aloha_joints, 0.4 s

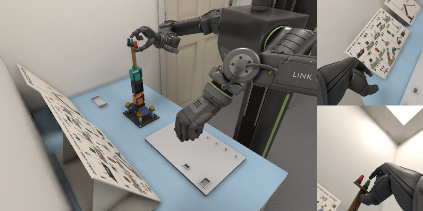R joints 66 55 -77 136 -37 -57 98, 516 -76 332, 89 37 -26, 24 10 97, 29, tips 13 10 104, 13 67 105, 5 37 62, -8 33 55, -18 33 50. L joints 130 82 -123 123 73 -65 44, 473 338 213, 0 0 -100, -100 0 0, 14, tips 13 -21 105, 13 -58 105, 6 -36 62, -8 -34 56, -18 -33 50. Torso joints 631. Base. Camera 634 656 557, -21 -79 -57, -96 29 -4
[2.273, 1.434, -2.149, 2.144, 1.273, -1.135, 0.773, 0.17, 0.013, -0.021, 0.105, 0.013, -0.058, 0.105, 0.006, -0.036, 0.062, -0.008, -0.034, 0.056, -0.018, -0.033, 0.050, 1.159, 0.951, -1.345, 2.374, -0.649, -1.002, 1.714, 0.36, 0.013, 0.010, 0.104, 0.013, 0.067, 0.105, 0.005, 0.037, 0.062, -0.008, 0.033, 0.055, -0.018, 0.033, 0.050, 0.631, 0.000, 0.000, 0.000]

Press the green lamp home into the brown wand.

[2.272, 1.432, -2.149, 2.141, 1.273, -1.134, 0.774, 0.17, 0.012, -0.021, 0.105, 0.013, -0.058, 0.106, 0.005, -0.036, 0.062, -0.008, -0.034, 0.055, -0.017, -0.033, 0.050, 1.099, 0.945, -1.361, 2.353, -0.737, -0.996, 1.746, 0.23, 0.013, 0.011, 0.104, 0.012, 0.068, 0.105, 0.005, 0.037, 0.062, -0.008, 0.033, 0.055, -0.017, 0.033, 0.049, 0.631, 0.000, 0.000, 0.000]
